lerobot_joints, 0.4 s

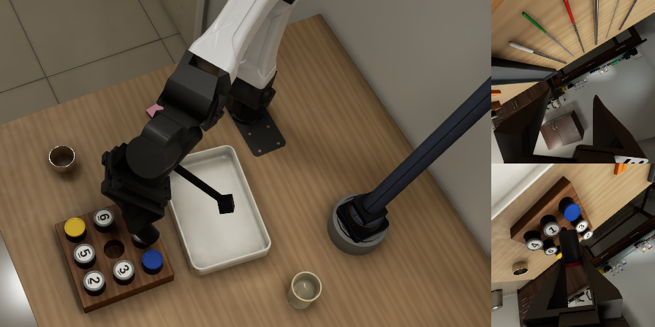R joints 32 -10 118 36 107 55, 364 -128 129, 63 5 -78, 36 87 34, 31. L joints 10 -41 156 2 97 -38, 354 295 112, 89 -4 -46, 34 73 59, 75. Camera 525 264 1125, -32 -36 -88, -88 46 13
{"right_j1.pos": 32.0, "right_j2.pos": -10.0, "right_j3.pos": 118.2, "right_j4.pos": 36.2, "right_j5.pos": 106.8, "right_j6.pos": 55.3, "right_grip.pos": 42, "left_j1.pos": 10.1, "left_j2.pos": -40.9, "left_j3.pos": 156.2, "left_j4.pos": 2.4, "left_j5.pos": 96.6, "left_j6.pos": -38.4, "left_grip.pos": 100}

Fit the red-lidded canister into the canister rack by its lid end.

{"right_j1.pos": 36.8, "right_j2.pos": -8.4, "right_j3.pos": 122.4, "right_j4.pos": 21.2, "right_j5.pos": 118.5, "right_j6.pos": 35.4, "right_grip.pos": 28, "left_j1.pos": 10.1, "left_j2.pos": -40.9, "left_j3.pos": 156.2, "left_j4.pos": 2.4, "left_j5.pos": 96.6, "left_j6.pos": -38.4, "left_grip.pos": 100}
